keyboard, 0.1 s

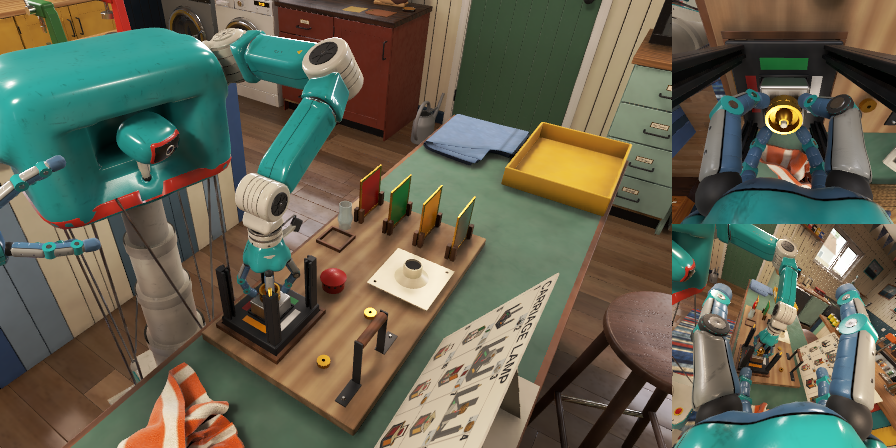R -340 355 499, 71 7 70, 66 26 -70, 126, tips 0 -73 123, 72 0 123, 0 72 123, -72 0 123. L -118 658 662, -2 100 0, 98 2 19, 46, tips 0 29 123, 29 0 123, 0 -30 123, -30 0 124. Camera 1628, 1 60 80, 100 -2 0

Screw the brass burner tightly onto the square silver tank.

-
